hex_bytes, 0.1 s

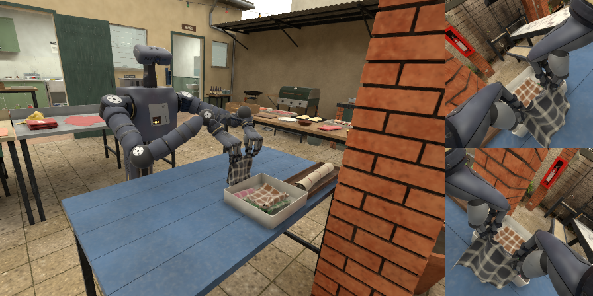R 72 364 926, 19 98 3, 83 -15 -53, 0, tips 16 36 125, 22 49 125, 3 52 124, -13 47 122, -28 49 109. L 142 365 991, -5 98 -19, -45 15 88, 0, tips 16 -39 124, 22 -52 126, 4 -51 124, -13 -47 122, -28 -49 109. Base. Camera 529, 1 32 95, 100 -4 0

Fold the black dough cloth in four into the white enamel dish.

7E687883E7F18027FDFFF8008008008008008008008008008008008008008008007C878F8368087F4805FFF800800800800800800800800800800800800800800800800800800
